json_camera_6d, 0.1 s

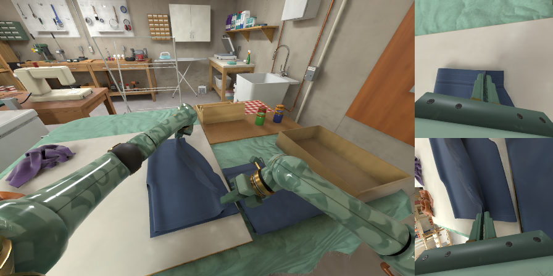R 58 198 451, -65 56 51, 75 39 53, 5. L -162 -12 771, -36 42 84, 93 23 29, 5. Base. Head 25 35. Camera 1280, 0 -82 -57
{"right": {"position": [0.058, 0.198, 0.451], "rotation": [-0.099, -0.728, 0.679, 0.754, 0.390, 0.528], "gripper": 0.005}, "left": {"position": [-0.162, -0.012, 0.771], "rotation": [0.069, -0.881, 0.468, 0.931, 0.225, 0.286], "gripper": 0.005}, "base": [0.000, 0.000, 0.000], "head": [0.437, 0.611]}

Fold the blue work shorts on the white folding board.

{"right": {"position": [0.061, 0.207, 0.459], "rotation": [-0.104, -0.720, 0.687, 0.746, 0.400, 0.532], "gripper": 0.000}, "left": {"position": [-0.162, -0.010, 0.773], "rotation": [0.077, -0.880, 0.469, 0.925, 0.239, 0.295], "gripper": 0.000}, "base": [0.000, 0.000, 0.000], "head": [0.434, 0.613]}
